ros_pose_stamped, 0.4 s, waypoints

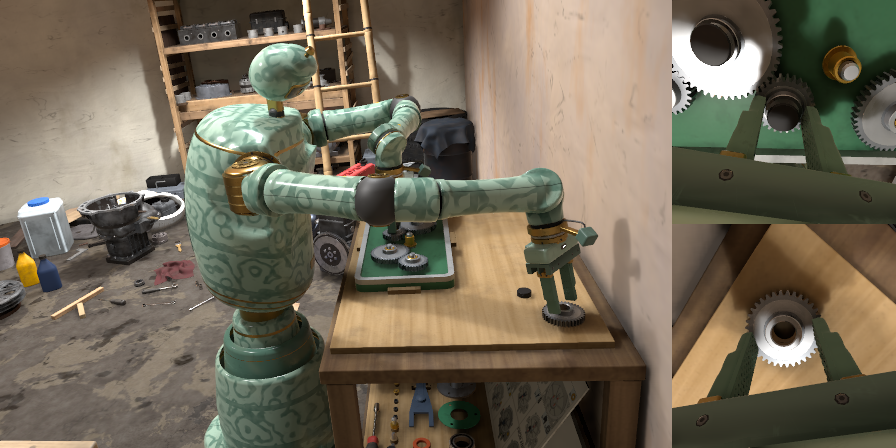R 703 -368 49, 17 -15 -97, -64 -77 1, 52. L 381 -5 74, 1 0 -100, -20 -98 -1, 34. Base. Camera 470 -1356 617, -16 92 -36, 99 13 -11
right_pose: {position: {x: 0.7030, y: -0.3685, z: 0.0491}, orientation: {x: 0.934, y: -0.337, z: 0.107, w: 0.042}}
right_gripper: {position: 0.0515}
left_pose: {position: {x: 0.3810, y: -0.0047, z: 0.0736}, orientation: {x: -0.995, y: 0.102, z: -0.003, w: 0.002}}
left_gripper: {position: 0.0345}
base: {forward: 0.0000, left: 0.0000, turn_left: 0.000}

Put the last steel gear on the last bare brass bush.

right_pose: {position: {x: 0.7026, y: -0.3685, z: 0.0403}, orientation: {x: 0.934, y: -0.337, z: 0.107, w: 0.042}}
left_pose: {position: {x: 0.3815, y: -0.0044, z: 0.0728}, orientation: {x: -0.995, y: 0.102, z: -0.002, w: 0.002}}
